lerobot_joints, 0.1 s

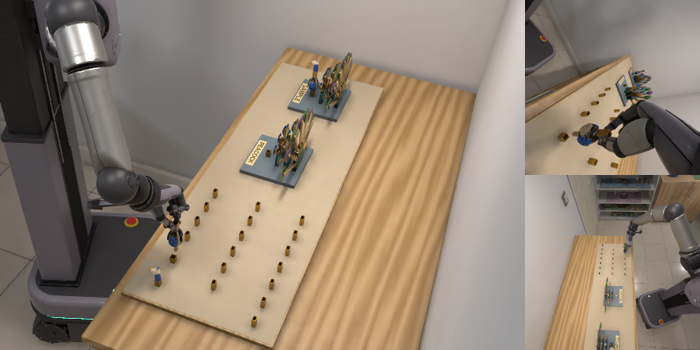R joints 161 45 -59 91 39 -65 -167, 317 -497 115, 32 -12 -94, 38 92 1, 0, tips 13 30 104, 14 48 105, 6 37 59, -9 34 52. Torso joints 767. Base. Camera 447 -1345 1015, 3 74 -67, 100 1 6
{"j1.pos": 161.2, "j2.pos": 45.1, "j3.pos": -58.7, "j4.pos": 91.0, "j5.pos": 38.8, "j6.pos": -64.6, "j7.pos": -166.7, "grip.pos": 0, "thumb_x.pos": 12.5, "thumb_y.pos": 29.9, "thumb_z.pos": 104.3, "index_x.pos": 13.7, "index_y.pos": 48.3, "index_z.pos": 105.4, "middle_x.pos": 5.6, "middle_y.pos": 36.5, "middle_z.pos": 58.7, "ring_x.pos": -8.5, "ring_y.pos": 33.7, "ring_z.pos": 52.1, "t1.pos": 766.8, "forward.pos": 0.0, "left.pos": 0.0, "turn_left.pos": 0.0}

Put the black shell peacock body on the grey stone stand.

{"j1.pos": 161.9, "j2.pos": 39.4, "j3.pos": -54.1, "j4.pos": 99.9, "j5.pos": 41.3, "j6.pos": -58.6, "j7.pos": -165.3, "grip.pos": 0, "thumb_x.pos": 13.5, "thumb_y.pos": 41.2, "thumb_z.pos": 100.7, "index_x.pos": 15.3, "index_y.pos": 37.4, "index_z.pos": 101.6, "middle_x.pos": 5.6, "middle_y.pos": 36.5, "middle_z.pos": 55.7, "ring_x.pos": -8.5, "ring_y.pos": 33.7, "ring_z.pos": 50.1, "t1.pos": 767.0, "forward.pos": 0.0, "left.pos": 0.1, "turn_left.pos": 0.0}
